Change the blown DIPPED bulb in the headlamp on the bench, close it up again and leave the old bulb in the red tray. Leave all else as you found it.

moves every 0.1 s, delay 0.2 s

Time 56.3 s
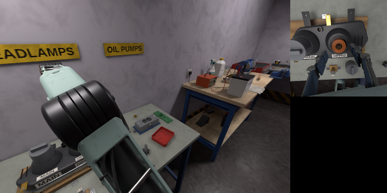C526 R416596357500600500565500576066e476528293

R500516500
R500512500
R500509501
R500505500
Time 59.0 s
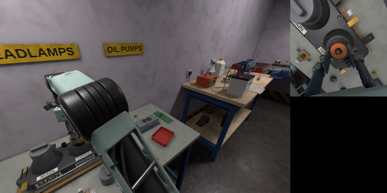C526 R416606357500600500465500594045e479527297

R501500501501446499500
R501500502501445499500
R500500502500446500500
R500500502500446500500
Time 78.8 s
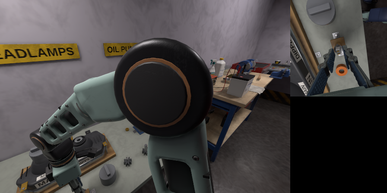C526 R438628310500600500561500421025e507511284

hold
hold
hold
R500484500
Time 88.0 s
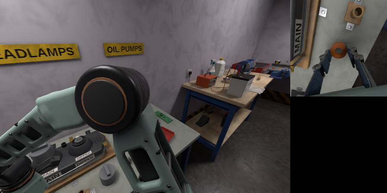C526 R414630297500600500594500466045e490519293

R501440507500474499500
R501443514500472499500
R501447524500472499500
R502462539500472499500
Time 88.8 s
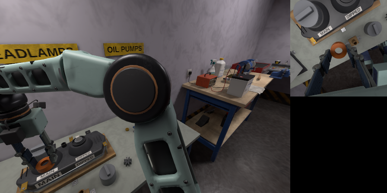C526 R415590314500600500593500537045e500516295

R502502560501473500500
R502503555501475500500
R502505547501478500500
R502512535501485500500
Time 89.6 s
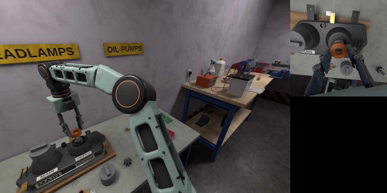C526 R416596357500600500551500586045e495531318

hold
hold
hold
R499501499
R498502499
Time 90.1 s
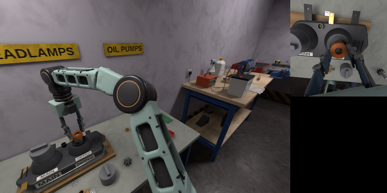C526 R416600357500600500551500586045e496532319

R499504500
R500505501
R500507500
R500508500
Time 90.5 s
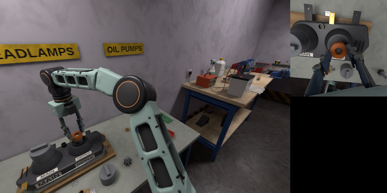C526 R416601357500600500551500586045e495532319

R500508500
R500507500
R500506500
R500505500
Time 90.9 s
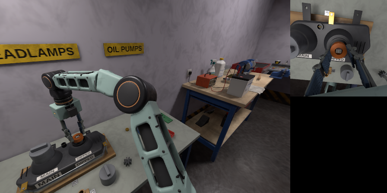C526 R416604357500600500551500586045e495532320

hold
hold
R500502500499511500500
R500502500499524500500
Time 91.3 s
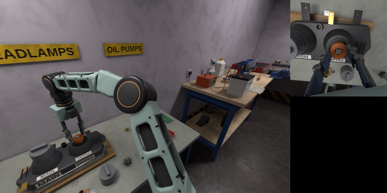C526 R416605357500600500551500586045e496532320

R500502499499536500500
R500502499499545501500
R500502499500550501500
R500502499499552501500
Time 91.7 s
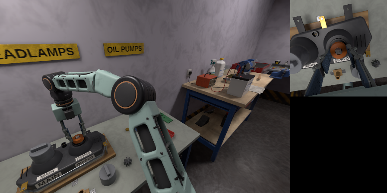C526 R416605357500600500581500559045e495532318

R500502499499551501500
R499502499500550501500
R499502499500551501500
R499502499500552501500
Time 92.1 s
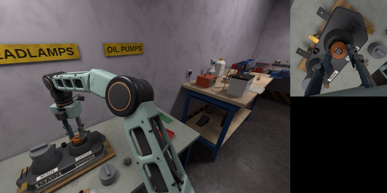C526 R416605357500600500600500496045e492530315

R499502499500551501500
R499502499500551501500
R499502499500551501500
R499502499500551500500
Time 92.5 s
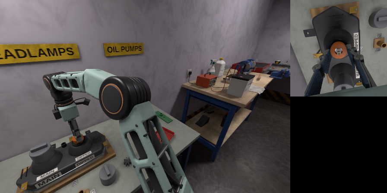C526 R416605357500600500563499422045e490529311

R499502499500552500500
R499502499500551500500
R499502500500551500500
R499502500500551500500
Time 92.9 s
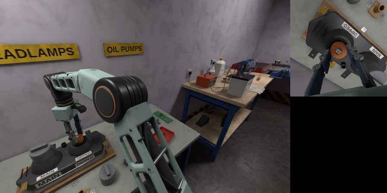C526 R416606357500600499492500400045e488528308

R499502500500551500500
R499502500500551500500
R499502500500551500500
R499502500500552500500
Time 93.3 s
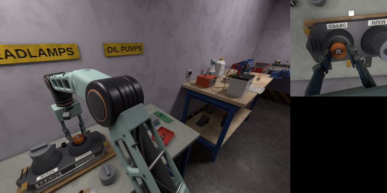C526 R416606357500600499426500433045e486527305

R499502500500551500500
R499502500500550500500
R499502500500551500500
R500502500500552500500
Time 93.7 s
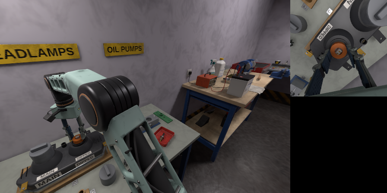C526 R416606357500600499400500502045e483527302

R500502500500551500500
R500502500500551500500
R500502500500551500500
R500502499500552500500
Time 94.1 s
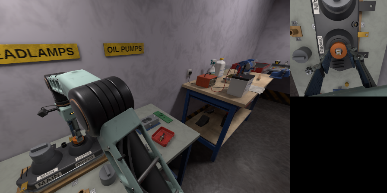C526 R416606357500600499429500570045e481527299

R500502499500551500500
R500502499500549500500
R500502499500544500500
R500502499500537500500
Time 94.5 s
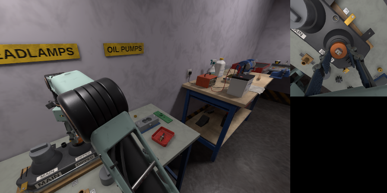C526 R416606357500600500487500599045e479527296

R500502499500528500500
R500502499500520500500
R500502499500513500500
R500502499500509500500
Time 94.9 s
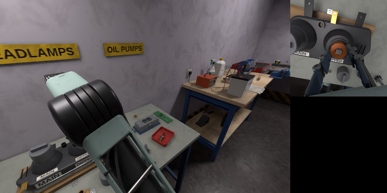C526 R416606357500600500545500590045e477528294

hold
hold
R500500500500500500500
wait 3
R500500500500500500519
hold
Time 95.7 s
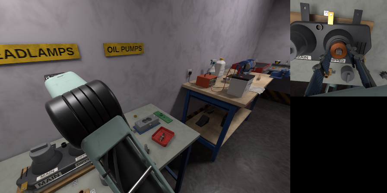C526 R416606357500600500552500585045e477528294

hold
hold
R500499500
R500489499500502500500
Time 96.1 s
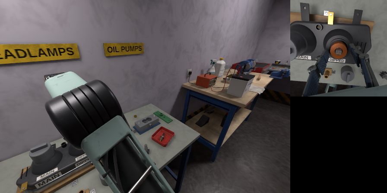C526 R416606357500600500552500585065e477528294

R500476499500502500475
R507469495500495500500
R517470489500487499500
R527478483500474499500
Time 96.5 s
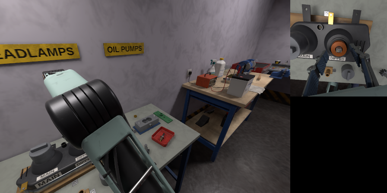C526 R416601357500600500554500584064e477527294

R534488478500462500500
R538496477500455500500
R539499476500452499500
R538500476499450499500
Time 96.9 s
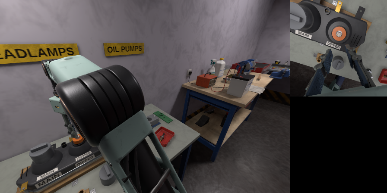C526 R427592350500600501520500598040e489518288

R537500476499450499500
R537505477500451499500
R536511478500450499500
R528521482500450499500
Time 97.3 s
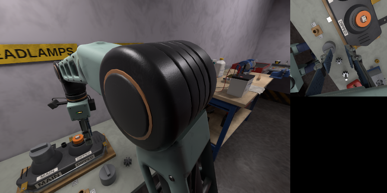C526 R443591340499600500449499586040e507511279

R520530487500450499500
R512532492500450498500
R507531496500450499500
R503528498499452499500
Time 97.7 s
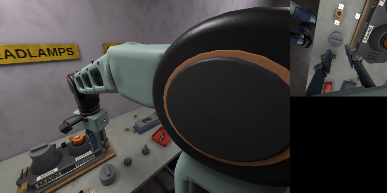C526 R456600332499600501404499528040e518508273

R501524500500456499500
R500520500500466500500
R500516500500477500500
R500509500500488500500
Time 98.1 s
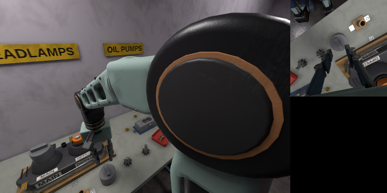C526 R458612331500600500409500459040e516508274

hold
hold
hold
R500510500
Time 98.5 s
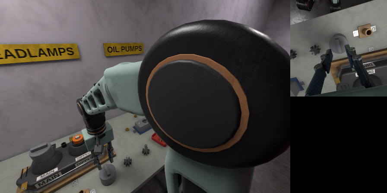C526 R458617331500600500421500439040e515509275

R500520500
R499523500
R499519500
R500514500
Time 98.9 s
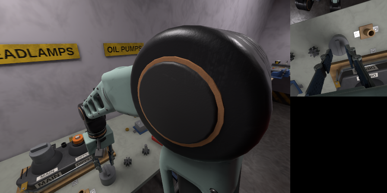C526 R458622331500600500420500440040e513509277

R501510500
R500505500
hold
hold
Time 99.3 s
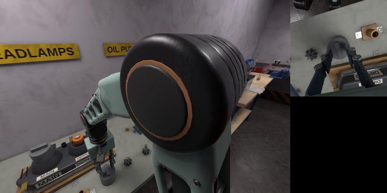C526 R458628331500600500420500440040e510510279

R500500500500500500460
hold
hold
hold
hold
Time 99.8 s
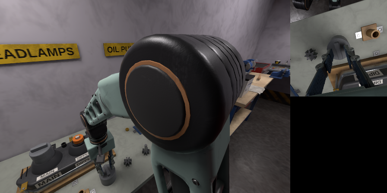C526 R458628331500600500420500440028e510510279

hold
hold
hold
R500486500500497500500
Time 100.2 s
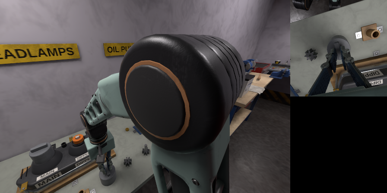C526 R458628331500600500420500440013e510510279

R500471500500492500500
R501459500500479500500
R500455500500466500500
R499451500500456499500
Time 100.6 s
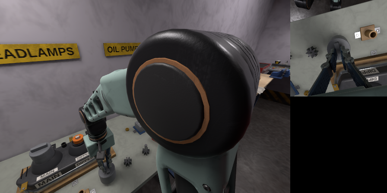C526 R458622331500600500424500435013e513509277

R497450501500450499500
R494449504500447499500
R490451507500447499500
R483456511500447499500
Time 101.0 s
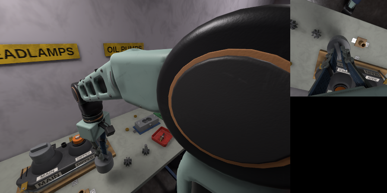C526 R457604331500600500466500406013e519508272

R476463515500447500500
R467476521500447500500
R460490526500447500500e461511527
R456499529500446499500
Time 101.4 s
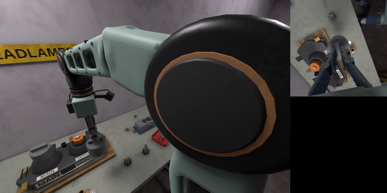C526 R450582335500600500553500415013e515509276

R455501528500446500500
R458502527501447501500
R460504526501448501500
R465510523500451501500
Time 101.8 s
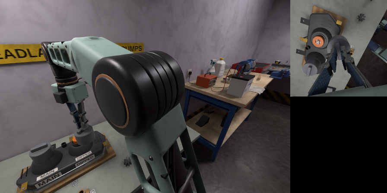C526 R433579347501600499598499478013e497515289

R472516518500457501500
R484521511501471501500
R494524503501485501500
R500522500500493500500
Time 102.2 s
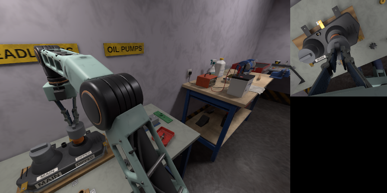C526 R419582356501600499591500542013e485526302

R501517500500498500500
R500509500
hold
R500500500
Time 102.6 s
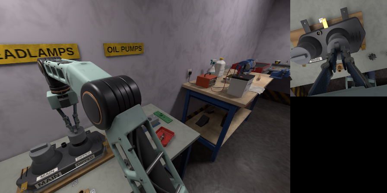C526 R416592357500600500579500561013e485527303

hold
hold
R500502500
R499505500
R499507500
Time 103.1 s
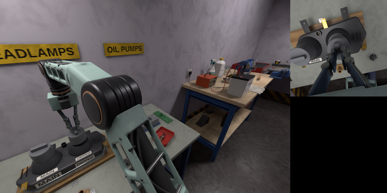C526 R416593357500600500580500561013e485526303

R500507499
R501506499
R500504500
R500502500
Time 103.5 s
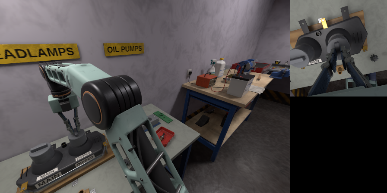C526 R416595357500600500580500561013e485527303

hold
hold
R500502499500511500500e497500495
R500502499500524500500
R500502499500536500500
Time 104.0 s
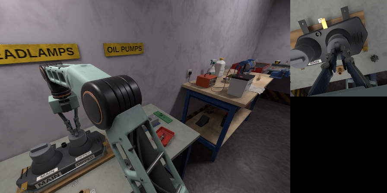C526 R416596357500600500580500561013e485527303

R500502499500545500500
R500502499500549500500
R500502499500550501500
R500502499500550501500
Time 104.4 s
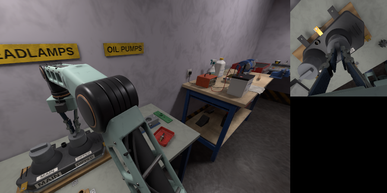C526 R416596357500600500599500516013e483527301

R499502499500551500500
R499502499500550500500e492501492
R499502499500550501500
R499502499500550501500
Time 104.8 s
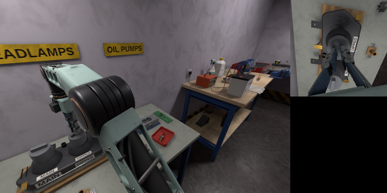C526 R416596357500600500588500452013e481527299

R499502500500550501500
R499502500500550501500
R499502500500550501500
R499502500500550501500
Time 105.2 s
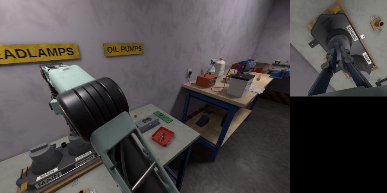C526 R416596357500600500532500405013e479527296

R499502500500550501500e492502493
R499502500500551501500
R499502500500550501500
R499502501500550501500
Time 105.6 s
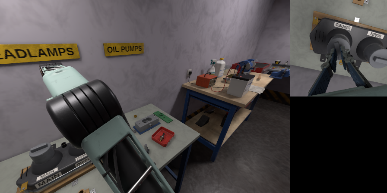C526 R416597357501600500451500413013e476528294

R499502501501550501500
R499502501501550501500
R499502501501551501500e492503491
R500502501501551501500
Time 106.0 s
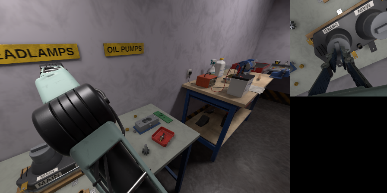C526 R416597357501600499405500469013e473529292

R500502501501549500500
R500502501501544500500
R500502501501536500500
R500502501501528500500
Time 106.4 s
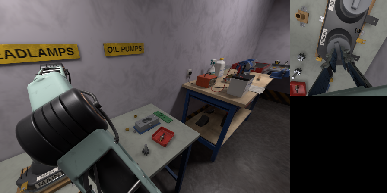C526 R416597357500600499409500541013e470530289

R500502500501521500500
R500502500500515500500
R500502500500510500500
hold
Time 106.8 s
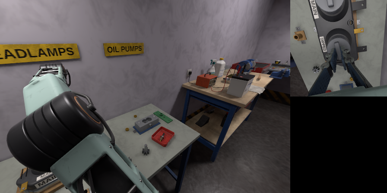C526 R416597357500600500432500573013e469531288

hold
R500500500500500500500
hold
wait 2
R500500500500500500527
